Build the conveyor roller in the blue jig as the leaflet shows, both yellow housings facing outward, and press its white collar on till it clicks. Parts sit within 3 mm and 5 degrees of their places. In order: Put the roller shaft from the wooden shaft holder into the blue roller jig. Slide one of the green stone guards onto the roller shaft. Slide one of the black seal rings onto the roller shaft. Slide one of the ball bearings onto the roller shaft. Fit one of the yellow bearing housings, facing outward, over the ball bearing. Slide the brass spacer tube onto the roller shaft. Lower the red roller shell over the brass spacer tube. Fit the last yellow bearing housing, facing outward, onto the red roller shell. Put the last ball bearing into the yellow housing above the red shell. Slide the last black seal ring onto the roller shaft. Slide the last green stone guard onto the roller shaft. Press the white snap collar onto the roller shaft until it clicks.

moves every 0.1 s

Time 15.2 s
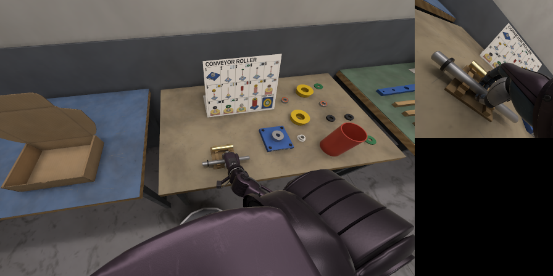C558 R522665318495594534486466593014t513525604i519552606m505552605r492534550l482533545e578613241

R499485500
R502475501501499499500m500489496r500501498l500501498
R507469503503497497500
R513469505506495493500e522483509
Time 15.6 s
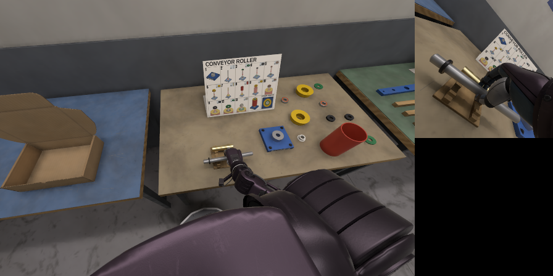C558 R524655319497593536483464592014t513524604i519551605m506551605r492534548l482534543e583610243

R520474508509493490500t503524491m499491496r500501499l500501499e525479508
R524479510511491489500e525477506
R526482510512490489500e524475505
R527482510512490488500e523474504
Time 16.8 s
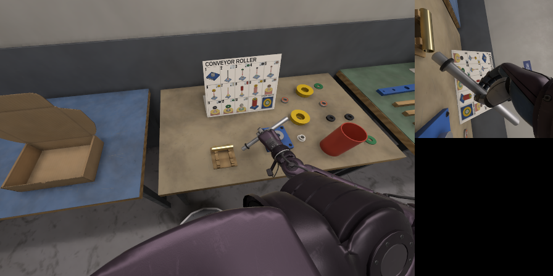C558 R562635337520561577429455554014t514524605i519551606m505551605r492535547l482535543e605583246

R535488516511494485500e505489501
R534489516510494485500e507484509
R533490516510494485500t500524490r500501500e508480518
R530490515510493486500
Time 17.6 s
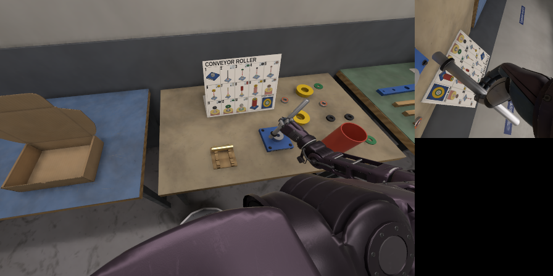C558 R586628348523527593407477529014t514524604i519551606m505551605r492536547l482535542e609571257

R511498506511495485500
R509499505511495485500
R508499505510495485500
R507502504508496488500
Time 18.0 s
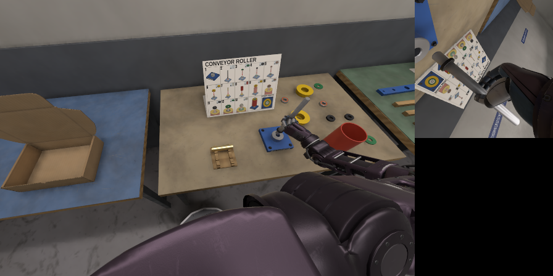C558 R591628351518506598402496519014t514525604i520551606m505551605r492536547l482535542e608572260

R504507503506498492500
R501508501503499495500
R499504500t499523491
hold
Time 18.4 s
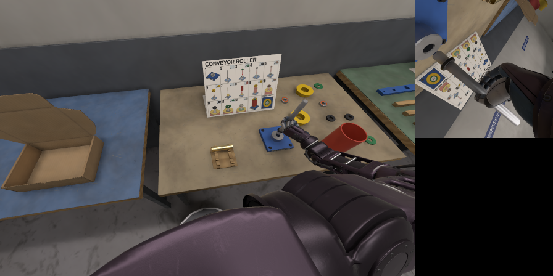C558 R592630352517501599401501517014t514525604i520552606m505551605r492536547l482535542e606576261

hold
hold
hold
hold
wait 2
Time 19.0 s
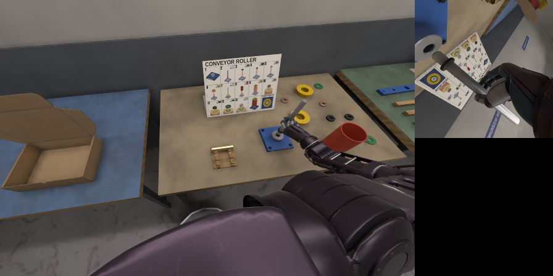C558 R592630352517501599401501517014t513525604i520552606m505551605r492536547l482535542e606576262

R499498499
hold
R499497499
hold
R498498499
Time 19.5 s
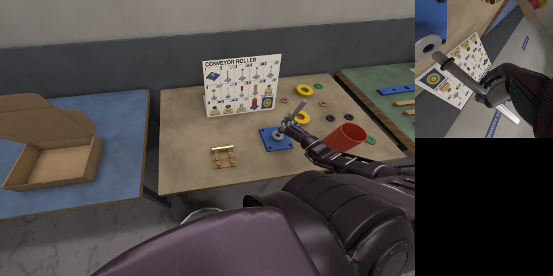C558 R592630352517501599401501517014t513525604i520552606m505551605r492536547l482535542e607576261

hold
hold
R498500500500500499500
R497503499499500498500
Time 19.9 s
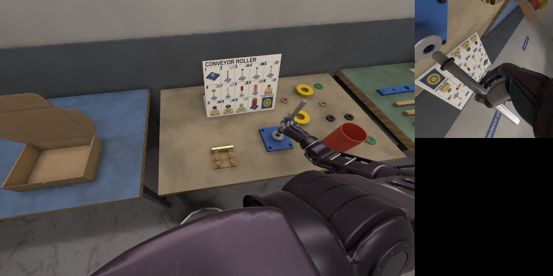C558 R591631352517501599401502517014t513525604i520552606m505551605r492536547l482535542e606576261

R497504499t498522492i498487495
R498503499499500499500
R498501500
hold
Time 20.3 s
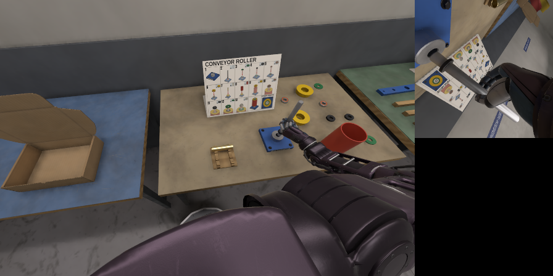C558 R591632352517502598402503517014t512525604i519551606m505552605r492536547l482535542e606577262

hold
R499498499
hold
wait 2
R499500500501500502500
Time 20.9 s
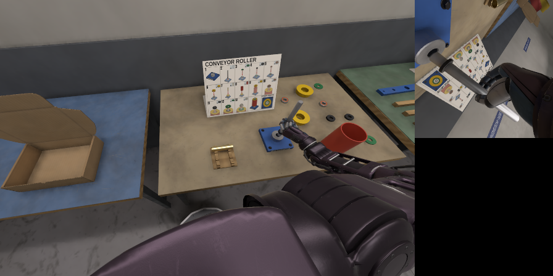C558 R591632352517502598402503517014t512525604i519551606m505552605r492536547l482535542e606577262

R499501500501500504500
R499503499501500504500t501522492
R499503499
R499504499
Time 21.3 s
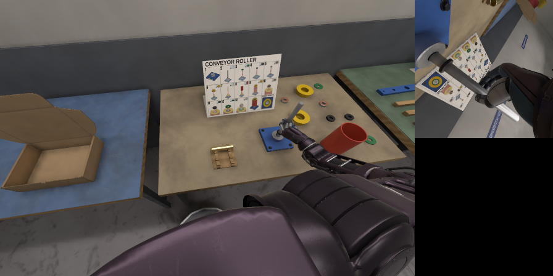C558 R591634352517502599401498517014t512525604i519551606m505552605r492536547l482535542e605580262

R499502500
R499501499
hold
hold
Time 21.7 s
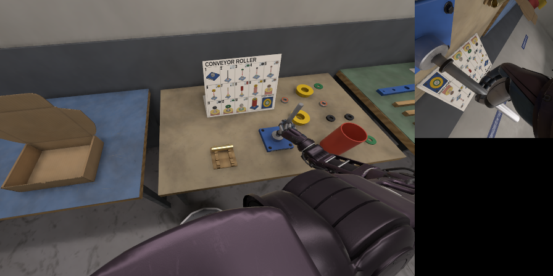C558 R591635352517502599401498517014t512525604i519551606m505552605r492536547l482535542e604581262

hold
hold
R498503500499500500500
R498507500
R499510500499500501500
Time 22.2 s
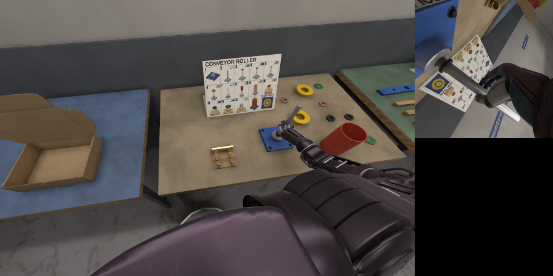C558 R591638352517503599401498517014t512525604i519551606m505552605r492536547l482535542e604583262

R499509499
R499505499
hold
hold
R499500499t501521493m500493497
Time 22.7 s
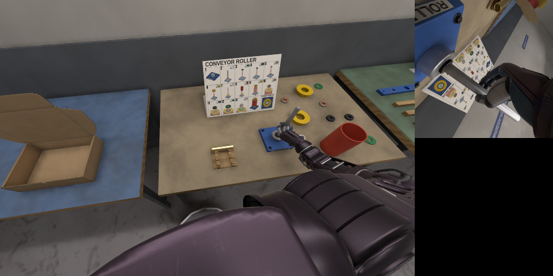C558 R591640352517503599401497517014t512525604i519551606m505552605r492536547l482535542e602585263

Rt501516495i499495498
Rt500501501i499510502m499483484r500500501l500500501
Rt500479502i498524502m499482471r500499504l501499502
Rt499470500i495533499m499484461r500497504l500499502
Rt500474499i496529497m500491466r500499504l501498506
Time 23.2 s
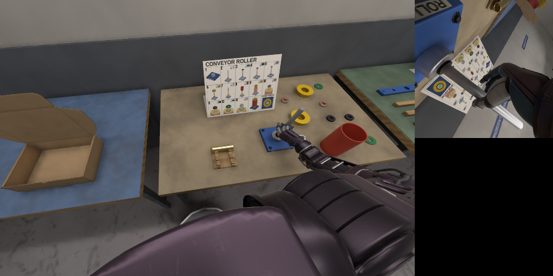C558 R591640352517503599401498517034t511509606i517572608m504538583r492535550l482535544e603585263

Rt501482497i495517496m501499482l500499503
Rt502490498m501501494r500500502
Rl500500501
Rm500500498r500500502
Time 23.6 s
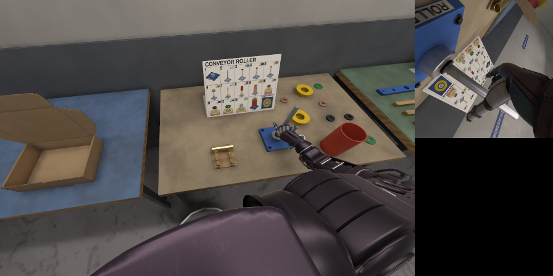C558 R591640352517503599401497517060t513490603i512589604m505537563r492534553l482533547e602585263

R498500500t500504501i500497501r500500503l500499503
R497500490t500509500i500490499
R495499478t499509499i500489497
R488495475498501503500t500507497i500493497e507491481
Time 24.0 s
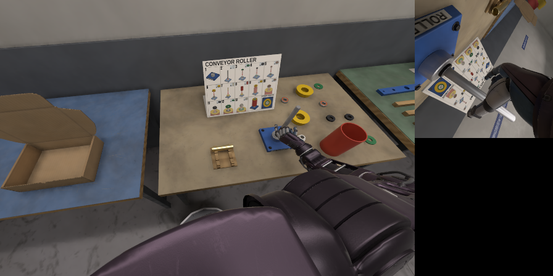C558 R590640347517503598402497517048t513497604i512579604m505537562r492534556l482532550e604584260

R480492478496503507500t500505499i500498501
R474490490495506512500t501514500i501488501m500500498r500500498l501501498
R471489505494507514500t500501498i500499498m501500500r499500500l501500500
R470489513493508516500t500508500i501492499m500500499r500500499l500500499
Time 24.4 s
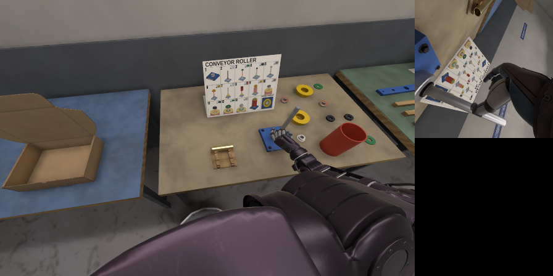C558 R583638343522512597404486524036t513506603i513572604m505537561r492534555l482533550e605582254

R470488515492508516500t501515498i501486498m500500498r500500498l500500498
R470488514492508516500t500495498i500505499m500500501r500500501l500500501
R470488513492507516500t498491498r500500501l500500501
R471488513493507515500m500500502
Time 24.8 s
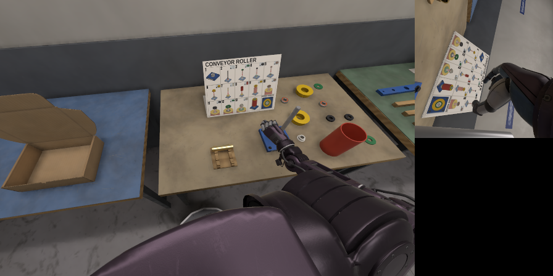C558 R571633348529529591413468537029t513511601i513568602m505537561r492534554l482533549e601590249

R471487514493507515500e477533492
R470486514493507516500e487518508
R469487514493507516500e500500525
R471489514492507516500
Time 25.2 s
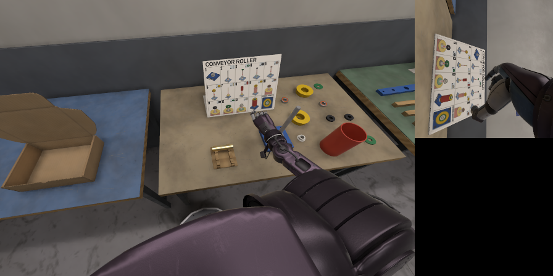C558 R558628355530546584428453551043t511501600i513578601m505537562r492534555l482533550e596598252

R472490514491508516500t502500500
R471489514491508516500
R471489513492508515500
R471488513492507516500
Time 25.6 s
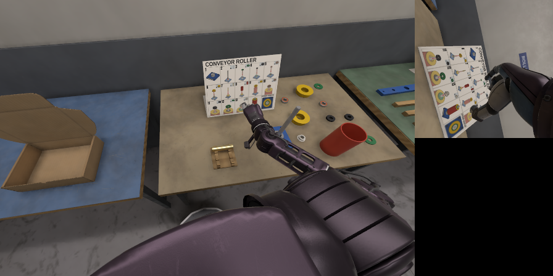C558 R547625360527560575445446563043t513501600i513578601m505537562r492534555l482533550e593599265

R471488514492507516500
R472488514492508516500
R472488514492508516500
R472489514493507516500
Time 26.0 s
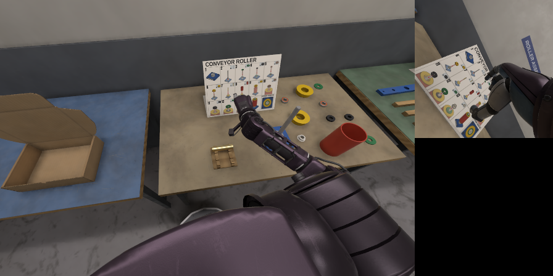C558 R534620366518575563469444576043t513501600i513578601m505537562r492534555l482533550e584604275

R472489514493507516500
R473489513492508515500
R474489513492508515500e470507523
R478491511494506512500
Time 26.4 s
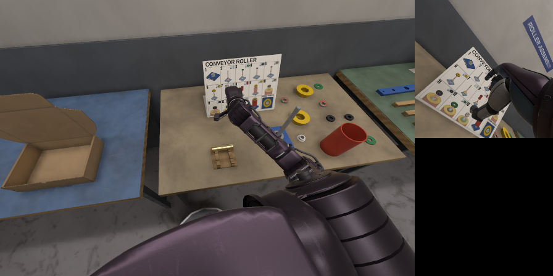C558 R524616371507584554488447584043t513501600i513578601m505537562r492534555l482533550e570609285

R484493507496504509500
R490495504498503506500
hold
R499499499500500500500
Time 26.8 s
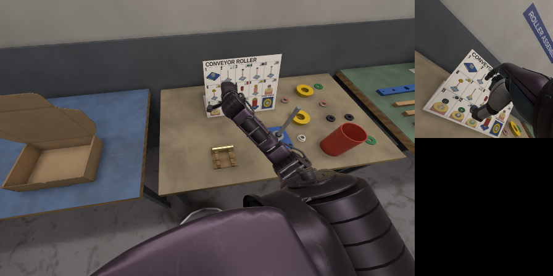C558 R518614374500587549499451587043t513501600i513578601m505537562r492534555l482533550e565610288

hold
hold
B500498500
B500495500
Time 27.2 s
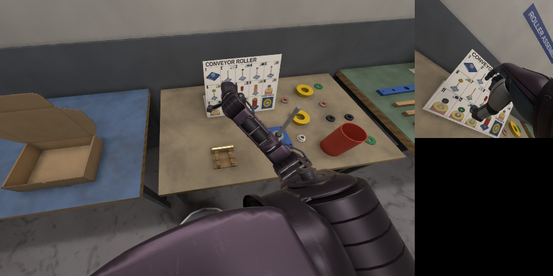C558 R518614374500587549499451587043t513501600i513578601m505537562r492534555l482533550e565610288

B500490500
B500485500
B501480500
B501476500
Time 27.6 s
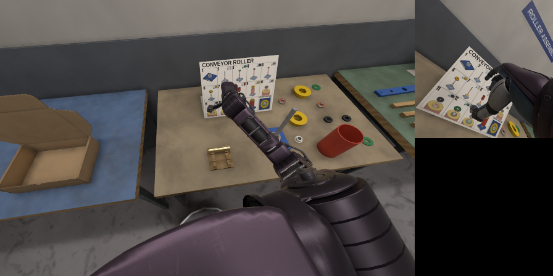C558 R518614374500587549499451587043t513501600i513578601m505537562r492534555l482533550e567610289

B501471500
B501466500
B501463500
B501459500
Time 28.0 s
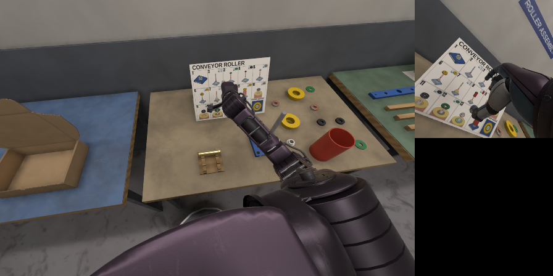C558 R518614374500587549499451587043t513501600i513578601m505537562r492534555l482533550e565610288

B501456500
B501452500
B501448500
B501446500
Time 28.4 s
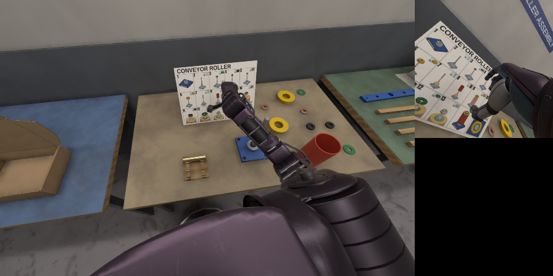C558 R518614374500587549499451587043t513501600i513578601m505537562r492534555l482533550e566610288

B502444499
B502442499
B501439500
B501438500
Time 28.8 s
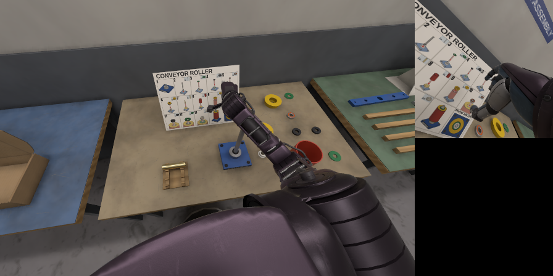C558 R518614374500587549499451587043t513501600i513578601m505537562r492534555l482533550e565610288

B502437500
B502435500
B502435500
B502436500
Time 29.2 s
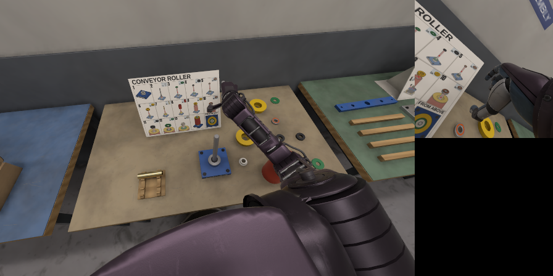C558 R518614374500587549499451587043t513501600i513578601m505537562r492534555l482533550e568610289

B501436500
B501436500
B502437500
B502438500
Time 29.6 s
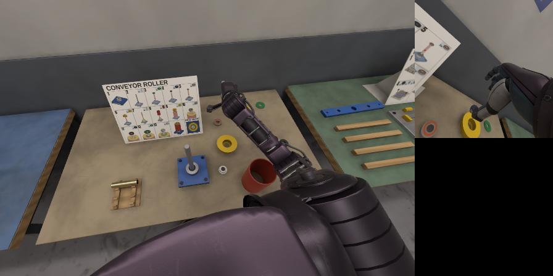C558 R518614374500587549499451587043t513501600i513578601m505537562r492534555l482533550e565610288

B502441500
B501443500
B501445500
B501447500
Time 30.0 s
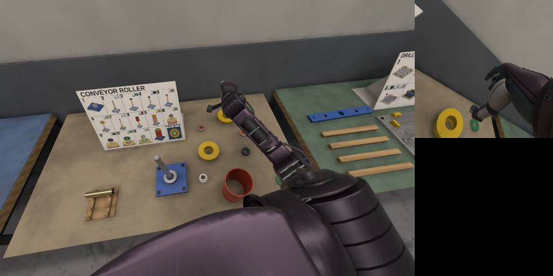C558 R518614374500587549499451587043t513501600i513578601m505537562r492534555l482533550e565610288

B501450500
B501454500
B501457500
B501461500
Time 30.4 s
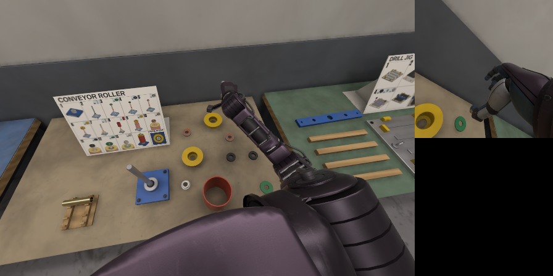C558 R518614374500587549499451587043t513501600i513578601m505537562r492534555l482533550e564610288

B501465500
B501469500
B501474500
B501478500
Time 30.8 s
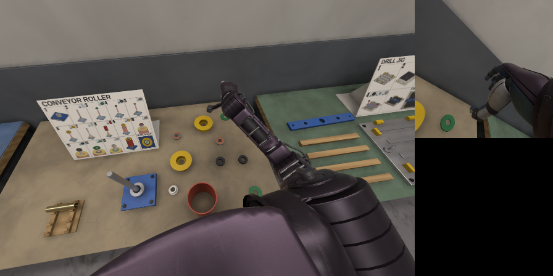C558 R517614374500587549499451587043t513501600i513578601m505537562r492534555l482533550e564610288

B500483500
B500488500
B500492500
hold
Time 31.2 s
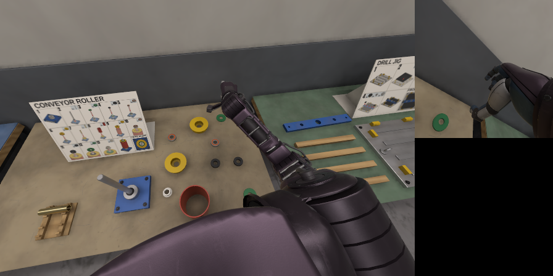C558 R517614374500587549499451587043t513501600i513578601m505537562r492534555l482533550e564610288

hold
hold
hold
hold
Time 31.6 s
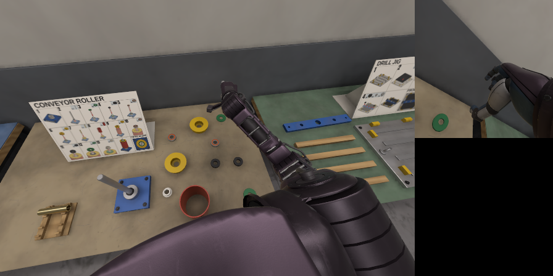C558 R518614374500587549499451587043t513501600i513578601m505537562r492534555l482533550e565610288

R500507501499502503500
R500515503497505507500
R500522505496507510500
R500527507496509512500
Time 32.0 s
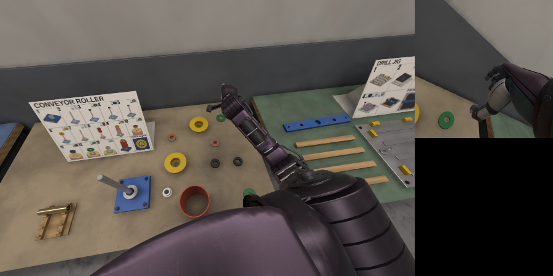C558 R518619375495589546508454589043t513501600i513578601m505537562r492534555l482533550e562612286

R501530507495510514500
R501532507494510515500
R502532507495511514500
R502531507495511514500
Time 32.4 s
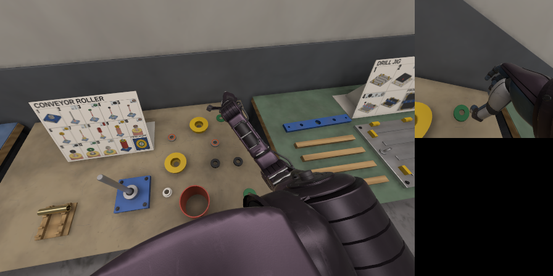C558 R518633378483590541530465589043t513501600i513578601m505537562r492534555l482533550e555616284

R501531507495510514500
R501532507495510514500e487503501
R501532507494511514500
R502531507494510514500
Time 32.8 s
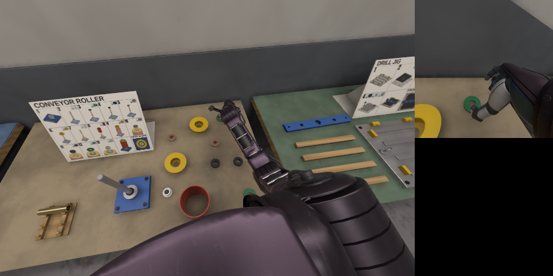C558 R519647382470588537549481585043t513501600i513578601m505537562r492534555l482533550e549618283

R501530507495510514500
R501528506496510513500
R501522505496508510500
R501516503497505507500
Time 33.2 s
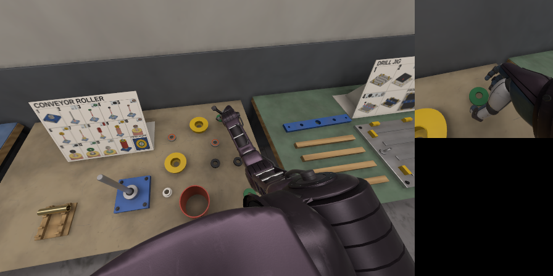C558 R519657384460584536561496579043t513501600i513578601m505537562r492534555l482533550e543618285

R500508501
R499502500500501501500
R499499499
hold
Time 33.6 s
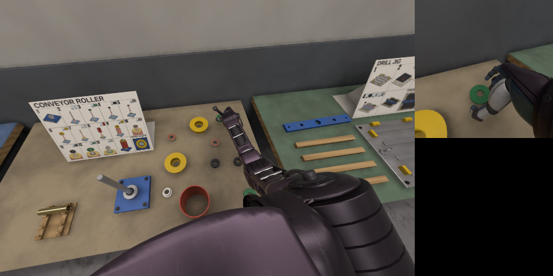C558 R519660385457583536564500577043t513501600i513578601m505537562r492534555l482533550e542618286

R500499499
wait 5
R500500499
hold
hold
hold
R501507506
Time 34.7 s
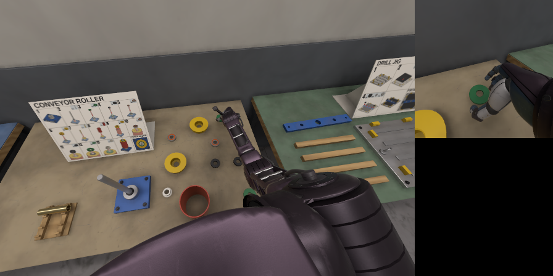C558 R519661385457583536564500577043t513501600i513578601m505537562r492534555l482533550e542618286

R502516512
R502520512
R501519508
R502516503
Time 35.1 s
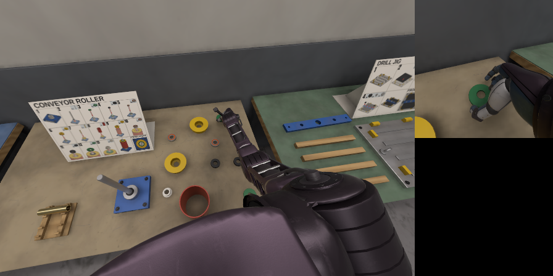C558 R520668389457583535564500577043t513501600i513578601m505537562r492534555l482533550e539614292

R501513500
R501508498
hold
Rt498500500
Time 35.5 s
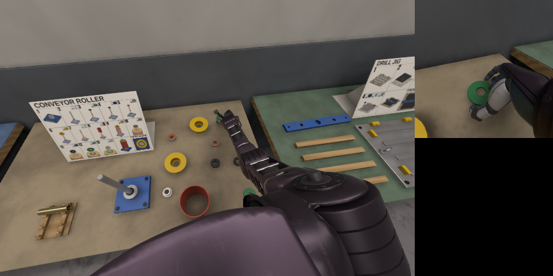C558 R521672390457583536564500577043t514501600i513578601m505537562r492534555l482533550e538613294

hold
Rt497502497i499495495
R499503499t498505494i499495494
R498504500t498505494i500495494
R498504501t498505494i500496494
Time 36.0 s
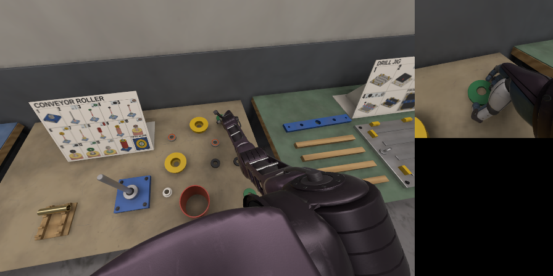C558 R521673390457583536564500577036t514505594i513572595m505537562r492534555l482533550e537613294

R498503500t499505495i501495496
Rt499504498i500499500
Rt498503502i500497501
Rt499503503i500495501m500500498r500500498l501500498
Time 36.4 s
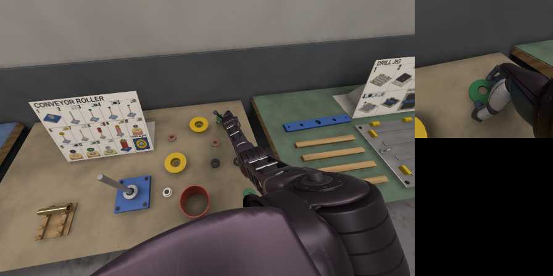C558 R520673390457583536564500577033t514508593i513572593m505537562r492534555l482533550e536613295

Rt499503502i500493499m500500497
Rt500504499i501493498r500500497
Rt499505499m500500497l500500498
R499501499
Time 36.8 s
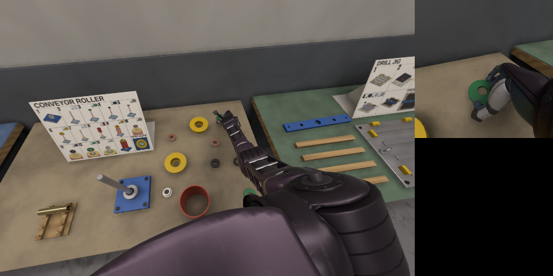C558 R520673390457583536564500577033t514508593i513569592m505537559r492534552l482533547e537613295

R499497499i500496499m500500498r500501498
R499492499
R498483498
R495475495501498500500t500506499i500494499m500500499r500500499l500501499
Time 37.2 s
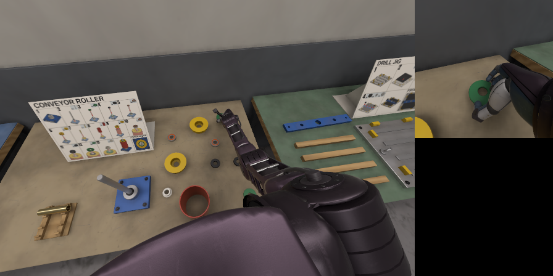C558 R520668390457583535564500577032t513508593i513569592m505537557r492535551l482533547e538614293

R485470485500493500500t501507499i501494499m500500498r500500498e516509483
R474468474500489500500t501508498i501493498l500501498e518511479
R467467467500486500500
R466467466500485500500t500509499i501491498m500500498r499501498l500501498
